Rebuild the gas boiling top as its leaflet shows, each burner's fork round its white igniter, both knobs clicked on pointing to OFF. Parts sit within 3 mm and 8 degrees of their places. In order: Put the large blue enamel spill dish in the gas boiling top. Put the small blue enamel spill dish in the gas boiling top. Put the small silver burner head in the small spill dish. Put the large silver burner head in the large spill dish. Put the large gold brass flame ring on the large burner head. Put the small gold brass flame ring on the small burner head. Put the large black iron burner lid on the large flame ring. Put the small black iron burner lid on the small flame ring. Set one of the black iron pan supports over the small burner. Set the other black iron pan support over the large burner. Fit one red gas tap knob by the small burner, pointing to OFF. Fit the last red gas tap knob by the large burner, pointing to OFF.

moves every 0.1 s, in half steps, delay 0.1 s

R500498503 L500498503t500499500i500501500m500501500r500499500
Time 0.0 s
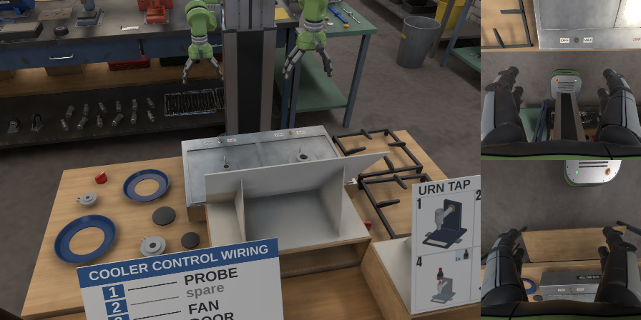C542 R463675569500600500599500514126t518426647i518574647m482574647r482426647e469638641 L558645523500600500401500486126t518574647i518426647m482426647r482574647e563599598

R483502498501500494500t500506500i500494500m500494500r500506500 L485504504500496503500t500494500i500506500m500506500r500494500
R457506489501500486500t500512500i500489500m500489500r500511500 L461514506499488506500t500488500i500512500m500512500r500488500
R425508479504500476500t500511500i500489500m500489500r500511500 L432526509498480507500t500489500i500512500m500512500r500488500
R400512471506502466500t500509499i500489499m500489499r500510499 L410534510496474511500t500491500i500511500m500511500r500489500
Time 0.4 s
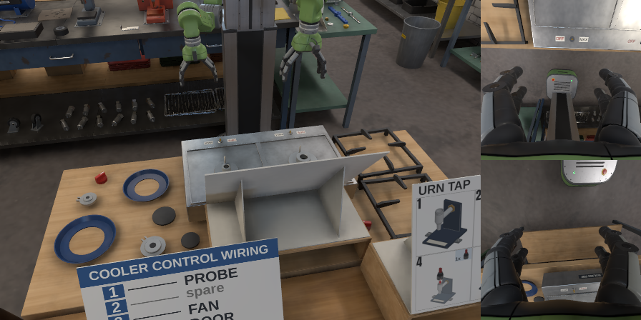C542 R454676566511599502599489514110t518437647i518564647m482564647r482436647e467637636 L550648523497600499403497478110t518563647i518437647m482437647r482563647e560602599

R387514467505502462500t500506500i500489500m500489500r500511500 L398538512496470514500t500494500i500511500m500511500r500489500
R385514468503502463500t500505500i500489500m500489500r500511500 L395538512495468512500t500495500i500511500m500511500r500489500
R403512474503500469500t500505500i500488500m500488500r500512500 L411532512495474512500t500495500i500511500m500511500r500489500
R431506482501500479500t500507500i500489500m500489500r500511500 L438522510495482509500t500493500i500511500m500511500r500489500
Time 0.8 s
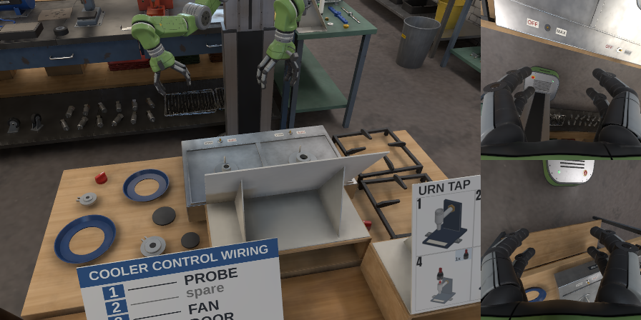C542 R431679560539592506591461512090t518444647i518551647m482551647r482449647e451630619 L528657525489599494411487457090t518556647i518450647m482450647r482550647e553613602

R460502492498502488500t500508500i500489500m500489500r500511500 L465512508497488505500t500492500i500511500m500511500r500489500
R486498499t500508500i500488500m500488500r500512500 Lt500491500i500512500m500512500r500488500
Rt500509500i500488500m500488500r500512500e496468495 Lt500491500i500512500m500512500r500488500
Rt500509500i500488500m500488500r500512500e497468497 L505498503500500503500t500491500i500512500m500512500r500488500
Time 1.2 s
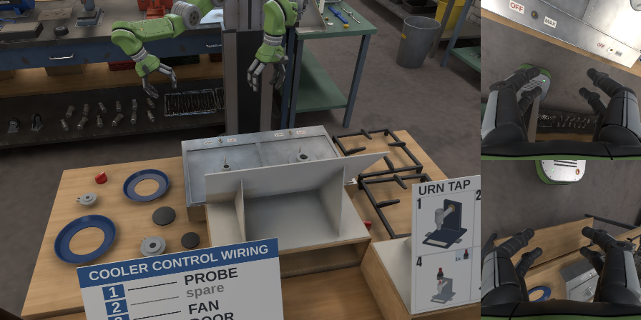C542 R425680558544590505589456511070t518453647i518539647m482539647r482461647e446628616 L523658526487599492413485453069t518547647i518461647m482461647r482539647e552616603

Rt500509500i500488500m500488500r500512500e497466497 Lt500492500i500512500m500512500r500488500
R501498502500500500500t500510500i500488500m500488500r500512500 Lt500490500i500513500m500513500r500487500
Rt500512500i500487500m500487500r500513500 Lt500488500i500513500m500513500r500487500
Rt500512500i500489500m500489500r500511500e499466496 Lt500488500i500508500m500508500r500492500
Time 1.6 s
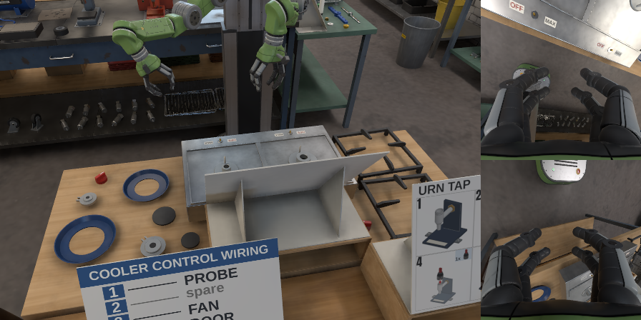C542 R426680558544590505589456511044t518464647i518525647m482525647r482475647e446628616 L523658526486599493413484453044t518535647i518476647m482476647r482524647e552616603

Rt500512500i500494500m500494500r500506500e497466497 Lt500487500i500506500m500506500r500494500
Rt500513500i500496500m500496500r500504500 Lt500487500i500504500m500504500r500496500
R504496505t500503499i500494498m500494498r500506498 L505496503t500496499i500508498m500508498r500492498
R504496505t500501500i500499500m500499500r500501500 L507496505t500499500i500502500m500502500r500498500
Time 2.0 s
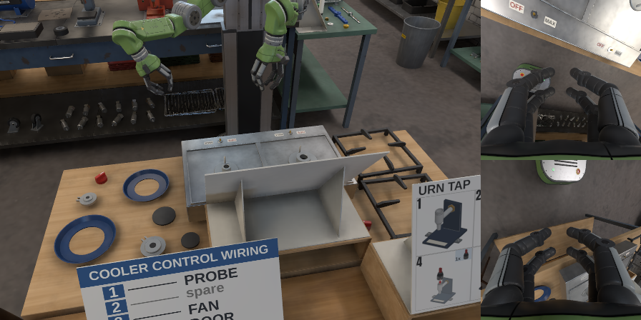C542 R426680558544590505589456511020t518480647i518516647m482516647r482483647e446628616 L523658526486599493413484453020t518519647i518483647m482483647r482517647e552616603

Rt500504500 Lt500497499i500503499m500503499r500497499
Rt500513496i500486494m500486494r500514494 Lt500487496i500513494m500513494r500486494
Rt500501500i500501500m500501500r500499500 L500498503t500497500i500498500m500498500r500502500
Rt500500501 Lt500500501
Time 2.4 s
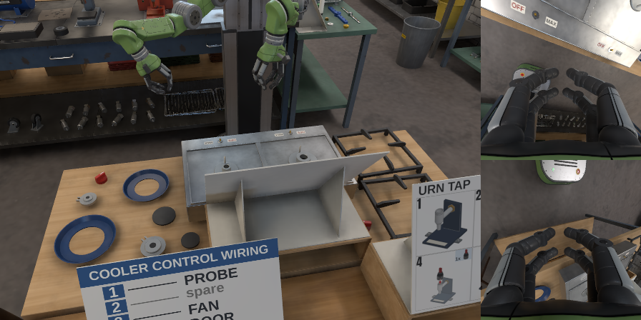C542 R426679558544590505589456511005t518487645i518509644m482509644r482491644e447628616 L523658527486599493413484453004t518512645i518492644m482492644r482508644e552616604

Rt500497502 B502498500
B507494500
B513488501
B519482501
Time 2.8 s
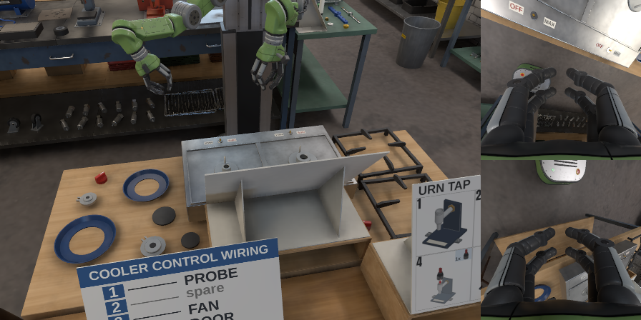C542 R425679557543590505589456511014t518484647i518515646m482515646r482485646e446628615 L522658525486599492413484453014t518515647i518485646m482485646r482515646e551616602

B524477501
B530472501
B535467501
B539463502
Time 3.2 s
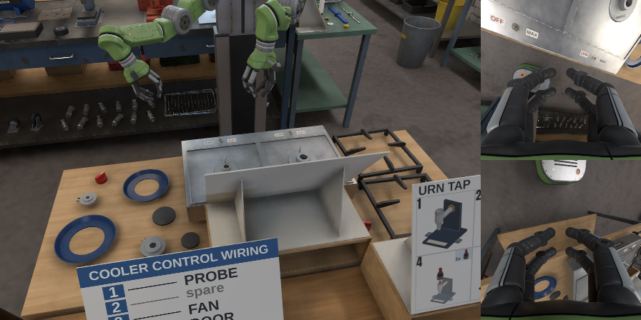C542 R414679540543590505589456512015t518484647i518515646m482515646r482484646e434628598 L512658509486599492414484452015t518515647i518485646m482485646r482515646e540616586

B542460502
B545458502
B548455502
B550454502
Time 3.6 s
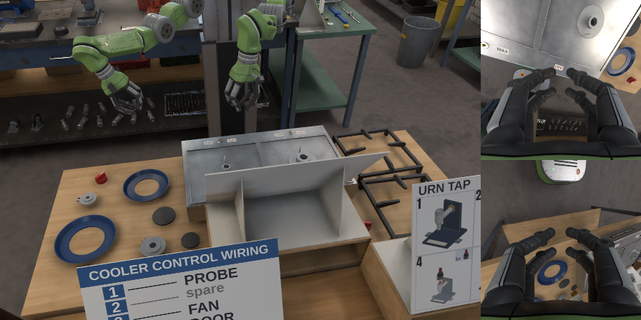C542 R401679521543590505589456512015t518484647i518515646m482515646r482484646e423628581 L499658490486599492414484452015t518515647i518485646m482485646r482515646e529616570

B551453502
B550453502
B550453502
B548454502
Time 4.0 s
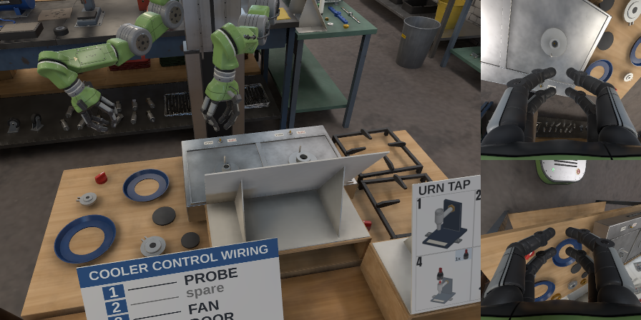C542 R384680495544590506589456513015t518484647i518515646m482515646r482484646e406628556 L482658464486599492414484451015t518515647i518485646m482485646r482515646e512616545

B546456502
B543459502
B541462502
B536466502
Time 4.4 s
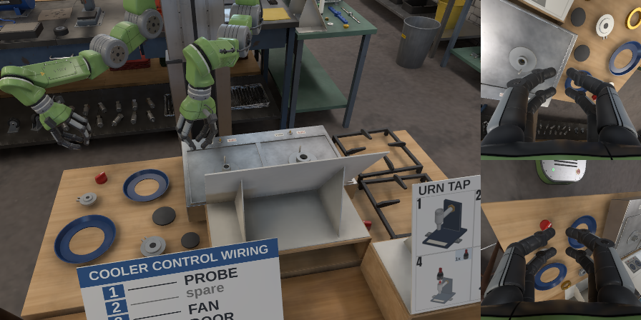C542 R369680471544590506589456513015t518484647i518515646m482515646r482484646e391628532 L467658442486599492414484451015t518515647i518485646m482485646r482515646e496616522

B532471501
B526476501
B521480501
B515485501
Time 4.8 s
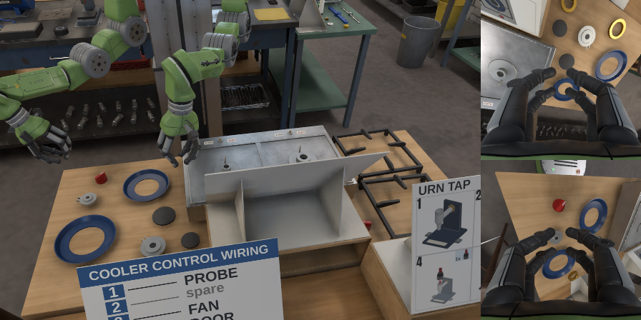C542 R359680455543590506589456514015t518484647i518515646m482515646r482484646e378628514 L457658425486599492415484450015t518515647i518485646m482485646r482515646e484616504

B509492500
hold
hold
hold
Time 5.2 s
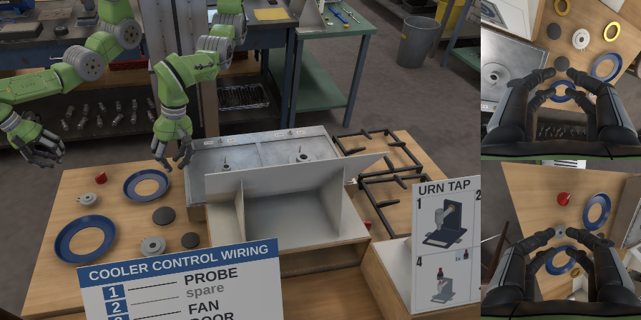C542 R357680452544590506589456513015t518484647i518515646m482515646r482484646e377628511 L455658423486599492415484450015t518515647i518485646m482485646r482515646e483616501

hold
hold
hold
hold
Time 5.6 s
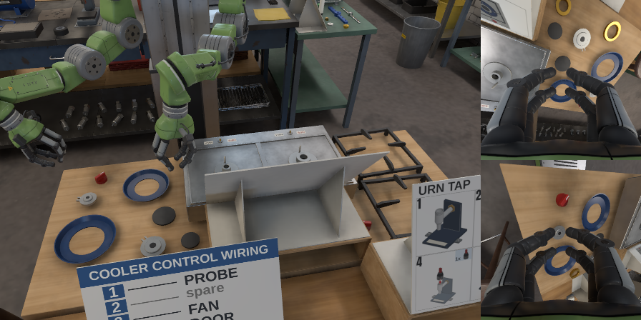C542 R358679453543590506589456513015t518484647i518515646m482515646r482484646e377628511 L456658424486599492415484450015t518515647i518485646m482485646r482515646e482616501

hold
hold
hold
L503500503
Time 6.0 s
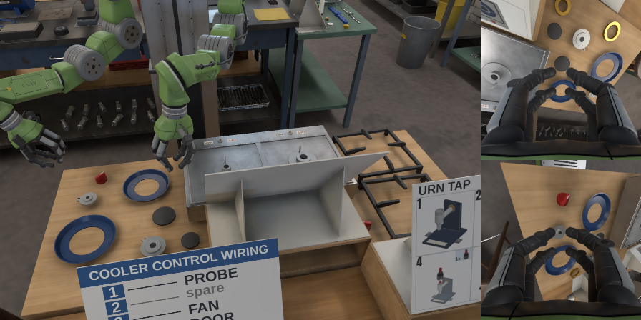C542 R357679453543590506589456514015t518484647i518515646m482515646r482484646e377628511 L456658423486599492415484450015t518515647i518485646m482485646r482515646e482616501

R501508502e497510497 L501508502e499508496
R500524500e497526497 L500522503e500524497
R501538502e499540498 L500538503e499538498
R501546502e499548498 L501548502e499546498
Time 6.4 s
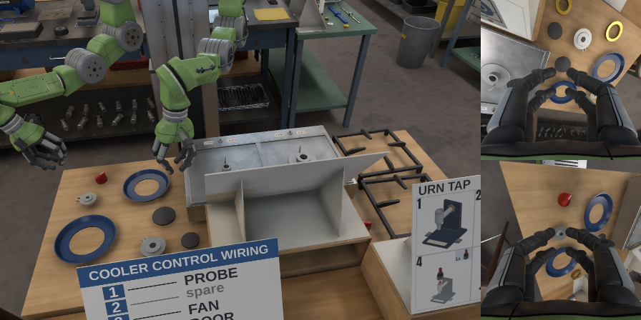C542 R357683452543590506589456514015t518484647i518515646m482515646r482484646e376631511 L456662423486599492415484450015t518515647i518485646m482485646r482515646e482618501

R503552503e499552498 L503552503e500548497
R503546503e499548498 L503548503e500546497
R503544503e499546498 L503546503e500544497
R500542503e499546498 L503542503e500544497
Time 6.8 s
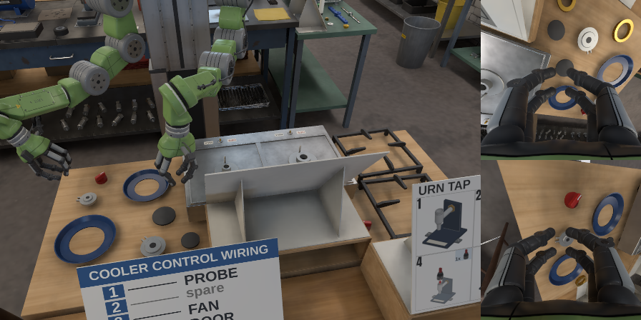C542 R357695452543590506589456514015t518484647i518515646m482515646r482484646e377642511 L456673423486599492415484450015t518515647i518485646m482485646r482515646e482629501

R500540503e499544498 L503540503e500542497
R501536502e499540498 L501536502e500538497
R503526503e499530498 L501526502e499534496
R503510503e499516498 L501512504e499520496
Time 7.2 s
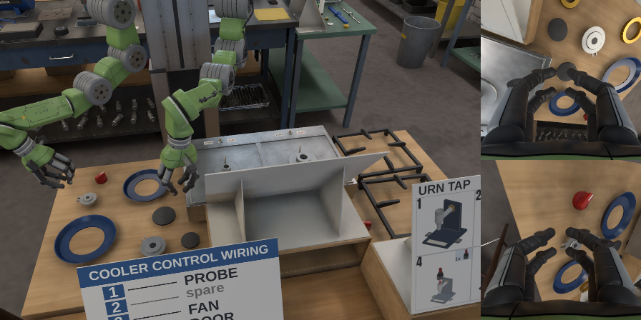C542 R357704452543590506589456513015t518484647i518515646m482515646r482484646e377651511 L456682423486599492415484450015t518515647i518485646m482485646r482515646e482638501

Le497504497
hold
hold
L501500502
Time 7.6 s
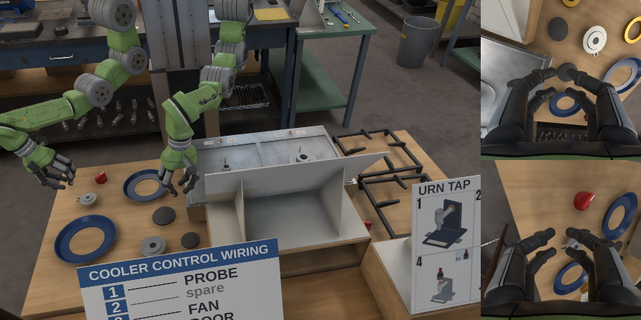C542 R357704453543590506589456514015t518484647i518515646m482515646r482484646e377653511 L456683424486599492415484450015t518515647i518485646m482485646r482515646e482641501

L498500501
L478508502497492503500
L451518504495484507500
L420532507494474508500
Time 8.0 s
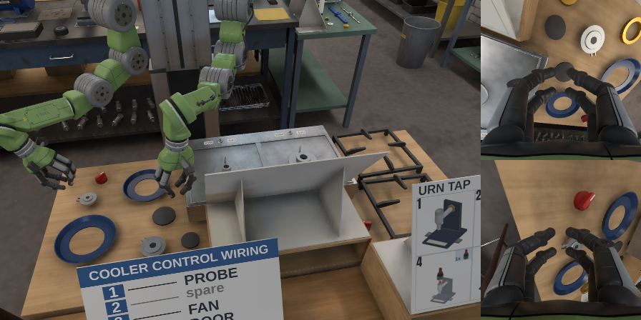C542 R357704452543590506589456514015t518484647i518515646m482515646r482484646e377653511 L452684423485598490417482447015t518515647i518485646m482485646r482515646e482642501

L396540506491468510500
L386544507489464512500
L384546508487464513500
L383546509486464512500
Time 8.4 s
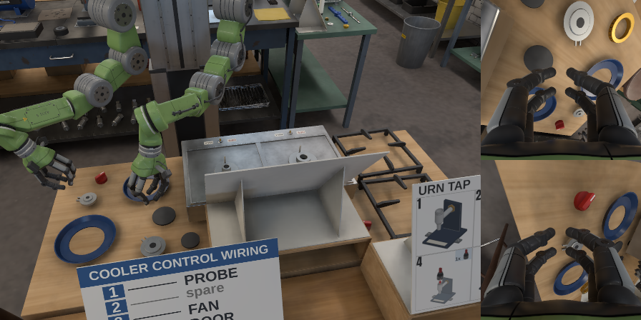C542 R357704453543590506589456514015t518484647i518515646m482515646r482484646e377653511 L429694424482596480434473430015t518515647i518485646m482485646r482515646e474649505

L384544508486464512500
L387542508485464510500
L393542509484466508500
L414532509486474509500
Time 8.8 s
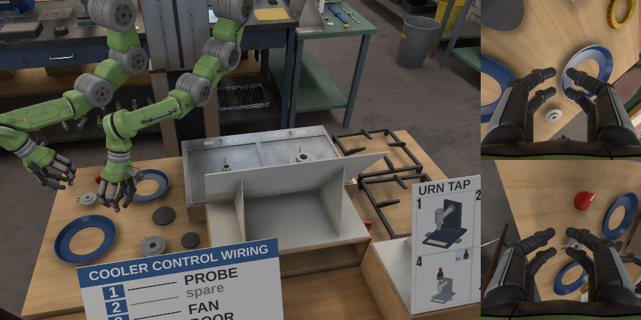C542 R357704453543590506589456514015t518484647i518515646m482515646r482484646e377653511 L403704425483593466457462418015t518515647i518485646m482485646r482515646e462652508

L441520507490482506500
L471510503494490502500
hold
hold
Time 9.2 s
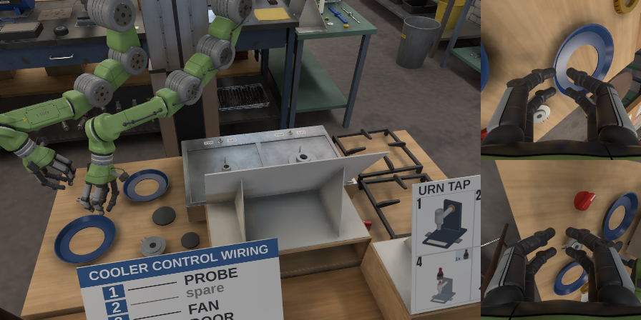C542 R357704453543590506589456514015t518484647i518515646m482515646r482484646e377653511 L392708426485590459468457416015t518515647i518485646m482485646r482515646e454650509

L503500503
hold
L503514503
L505532503498498501500
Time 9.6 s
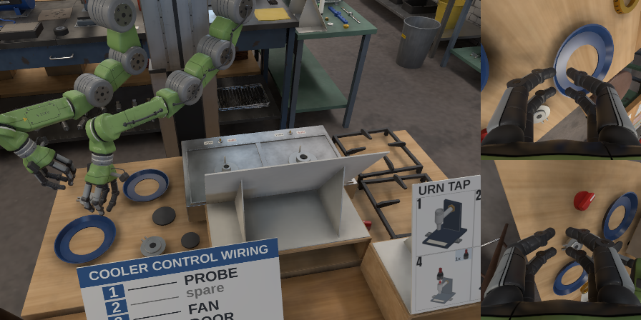C542 R357704453543590506589456514015t518484647i518515646m482515646r482484646e377653511 L392708426484590459468456416015t518515647i518485646m482485646r482515646e454651509

L504534502
L500526497
L499518493
L499512496t500498500i500501500m500502500r500498500
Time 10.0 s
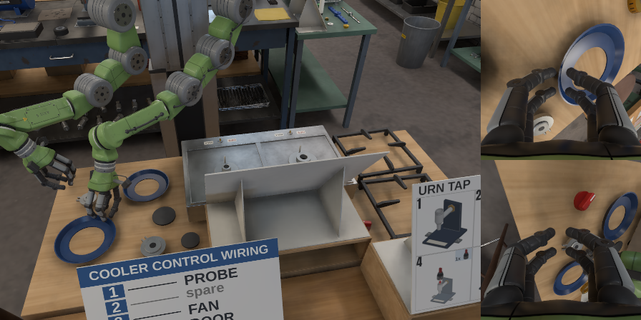C542 R357704453543590506589456514015t518484647i518515646m482515646r482484646e377653511 L392716425484590459469456416015t518515647i518485646m482485646r482515646e454651508

L500506500t500495500i500504500m500504500r500496500
L501502502t500495500r500496500
Lt500495500i500504500m500504500r500496500
Lt500495500i500504500m500504500r500496500
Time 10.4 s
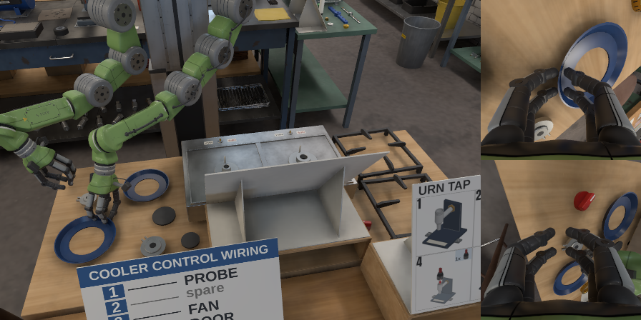C542 R357704453543590506589456514015t518484647i518515646m482515646r482484646e377653511 L392717425484590459469456416006t518511647i518488646m482488646r482512646e453651508

Lt500495500m500504500r500496500
Lt500495500i500504500m500504500r500495500
L503498503t500500499i500504500m500501500r500495500
Lt500495498i500504498m500505498r500495498
Lt500484491i500520489m500521489r500480489
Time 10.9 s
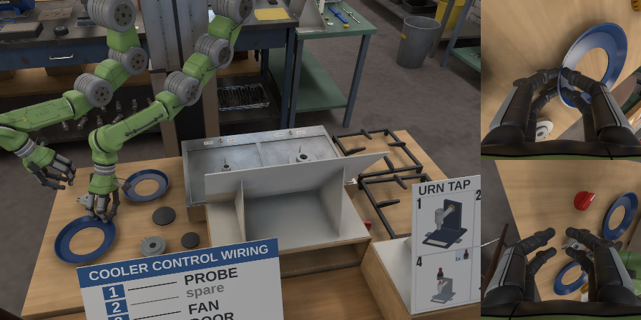C542 R357704453543590506589456514015t518484647i518515646m482515646r482484646e377653511 L392717425484590459469456416000t518508647i518492647m482491647r482507647e453651508

Lt500474485i500532479m500533479r500468478
Lt500479488i500528483m500528483r500473483
Lt500479487i500529482m500530481r500473482
Lt500476486i500532479m500533478r500470480
Lt500474483i500536475m500536474r500466476
Lt500473482i500537473m500537473r500465474
L500496503
hold
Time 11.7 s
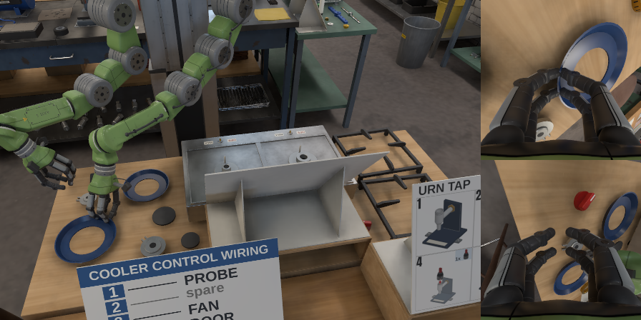C542 R357704453543590506589456514015t518484647i518515646m482515646r482484646e377653511 L392717425484590458469456416000t518505646i518493645m482493645r482505645e453651508

L501498502
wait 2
L501494502494500502500
L501490502485500504500
L501486504482500507500
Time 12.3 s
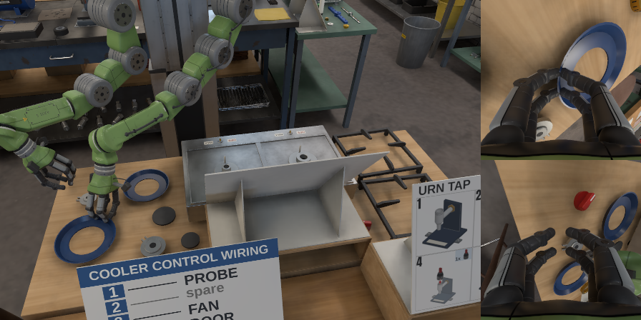C542 R357704453543590506589456514015t518484647i518515646m482515646r482484646e377653511 L392717424484589457469454417000t518504646i518493645m482493645r482505645e454651509

L504478507482500507500
L510462512485498504500
L518452522491494502500
L536454537496486501500
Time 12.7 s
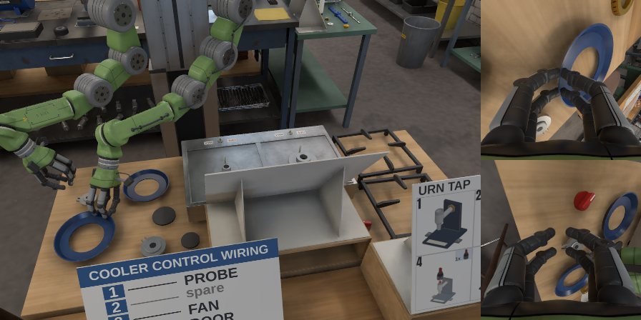C542 R357704453543590506589456514015t518484647i518515646m482515646r482484646e377653511 L393712425481582447471443423000t518505646i518493645m482494645r482505645e458658515

R505498503 L556462555498478501500
R532500507 L569464565500474500500
R564502512 L575464565500470500500
R595506514 L580464561500470500500
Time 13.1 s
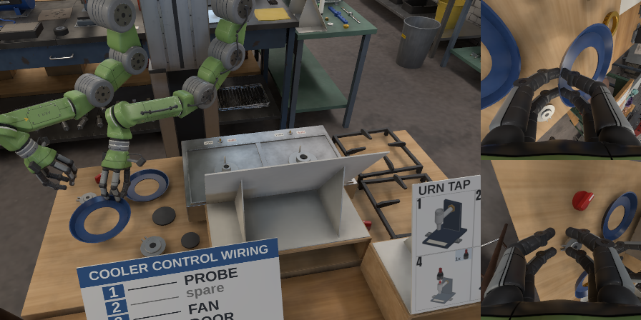C542 R360705453543590506589456513015t518484647i518515646m482515646r482484646e378654512 L404703436488581443483442421000t518505646i518493645m482494645r482505645e466665525

R618508516500498500500 L581464557500470497500
R626510517 L583466553500470497500
R618508516 L583466550502468499500
R592506514 L587466548502468499500
